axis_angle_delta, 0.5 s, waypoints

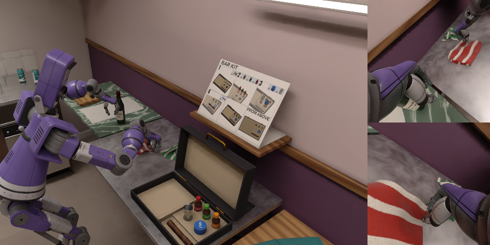R 616 -98 17, -3 0 -100, 99 -14 -3, 5, tips 15 31 125, 22 52 126, 3 49 126, -12 47 122. L 516 255 146, -1 0 -100, -91 41 0, 25, tips 15 -27 125, 21 -67 125, 4 -67 125, -13 -67 122. Base. Camera -170 -1491 1077, 51 71 -48, 81 -59 0

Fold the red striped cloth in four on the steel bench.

right position: 0.1 -0.1 5.0; rotation: 0.16 -0.99 0.00 0.7; gripper: 0.0; thumb: 0.3 2.9 -1.0; index: -0.2 -1.4 -0.7; middle: 0.1 -0.6 -0.4; ring: 0.0 0.0 0.0
left position: 0.0 0.0 0.0; gripper: 2.5; thumb: 0.0 0.0 0.0; middle: 0.0 0.0 0.0; ring: 0.0 0.1 0.0
base: 0.0 0.0 0.0
